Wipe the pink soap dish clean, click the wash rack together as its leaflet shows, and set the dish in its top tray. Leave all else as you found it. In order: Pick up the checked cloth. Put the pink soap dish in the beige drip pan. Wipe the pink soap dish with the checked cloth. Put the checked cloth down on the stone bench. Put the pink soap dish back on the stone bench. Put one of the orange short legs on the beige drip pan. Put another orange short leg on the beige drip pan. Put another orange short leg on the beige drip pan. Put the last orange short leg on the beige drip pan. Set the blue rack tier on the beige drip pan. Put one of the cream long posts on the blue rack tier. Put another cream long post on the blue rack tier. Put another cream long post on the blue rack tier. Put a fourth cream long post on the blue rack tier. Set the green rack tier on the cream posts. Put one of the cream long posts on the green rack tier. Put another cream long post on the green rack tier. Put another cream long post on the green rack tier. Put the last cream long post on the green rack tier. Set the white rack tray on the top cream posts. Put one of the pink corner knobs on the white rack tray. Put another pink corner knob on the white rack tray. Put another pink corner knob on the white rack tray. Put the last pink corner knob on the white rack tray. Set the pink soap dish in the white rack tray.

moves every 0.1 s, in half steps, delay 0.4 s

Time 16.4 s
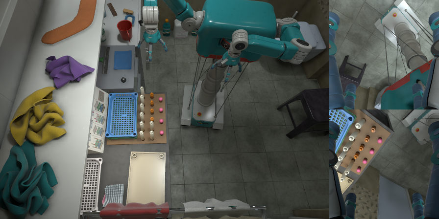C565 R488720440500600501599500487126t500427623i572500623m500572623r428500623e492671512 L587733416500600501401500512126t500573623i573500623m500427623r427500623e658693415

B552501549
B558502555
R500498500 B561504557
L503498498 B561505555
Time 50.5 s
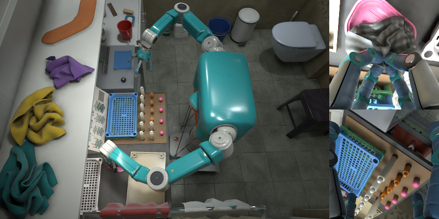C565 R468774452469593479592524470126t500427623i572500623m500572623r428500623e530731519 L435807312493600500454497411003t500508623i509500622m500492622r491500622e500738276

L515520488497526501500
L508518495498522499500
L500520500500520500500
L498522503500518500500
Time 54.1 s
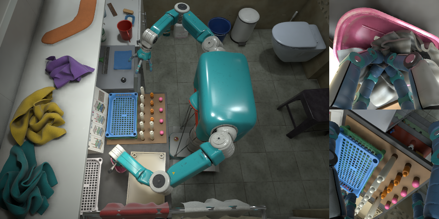C565 R468774452469593479592524470126t500427623i572500623m500572623r428500623e530731519 L443824311495600500402495479002t500508623i509500622m500492621r492500622e503746274

L450502541500512500500
L447502554500512500500
L443500552499510502500
L453502541499510502500
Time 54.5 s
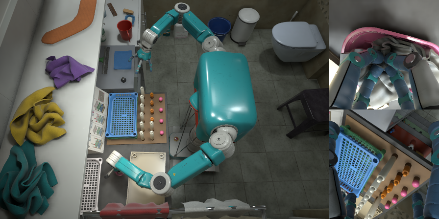C565 R468774452469593479592524470126t500427623i572500623m500572623r428500623e530731519 L441824303495600500401495485002t500508623i509500622m500492621r492500622e503746272

L471504524500510500500
L511502498500510500500
L550504477499510502500
L547504478
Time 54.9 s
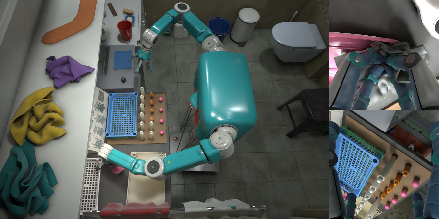C565 R468774452469593479592524470126t500427623i572500623m500572623r428500623e530731519 L428824314495600500400495494002t500508622i509500622m500492621r492500622e496748289

hold
L504502500499502497500
L502502501
hold
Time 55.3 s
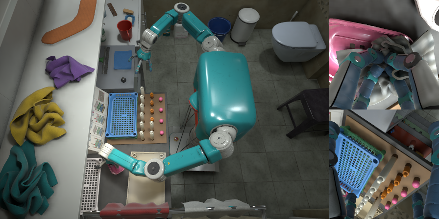C565 R468775452469593479592524470126t500427623i572500623m500572623r428500623e530731519 L430824313495600500400495500002t500508623i509500622m500492621r492500622e497748287

L504496500
L503474502500502500500
L502448501499504502500
L501422498499508502500
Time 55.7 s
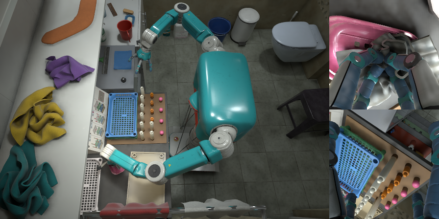C565 R468774452469593479592524470126t500427623i572500623m500572623r428500623e530731519 L432824312495600500400495502002t500508623i509500622m500492621r492500622e498747284

L505410496499514502500
L504414493499522502500
L506422487499528502500
L507432485499530502500
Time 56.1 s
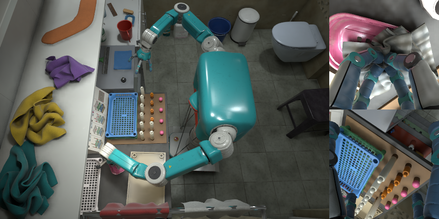C565 R468775452469593479592524470126t500427623i572500623m500572623r428500623e530731519 L433817312495600499400495504002t500508623i509500622m500492621r492500622e498744282

L509438487499530502500
L509440487498530503500
L507442485496530502500
L506450487497526501500
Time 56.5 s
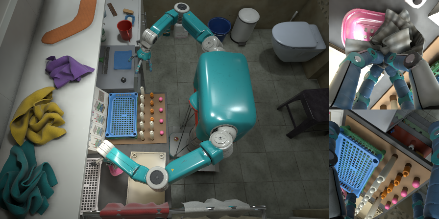C565 R468775452469593479592524470126t500427623i572500623m500572623r428500623e530731519 L433799310493600500402494521002t500508623i509500622m500492621r492500622e499735276

L506460490499520502500
L503478495500512500500
hold
L502496501
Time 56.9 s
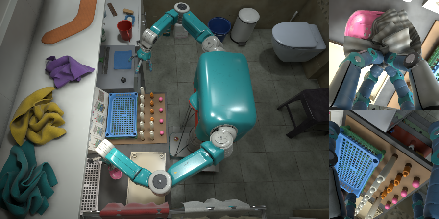C565 R468774452469593479592524470126t500427623i572500623m500572623r428500623e530731519 L434787307492600499410493542002t500508623i509500622m500492621r492500622e501728272

hold
hold
hold
hold
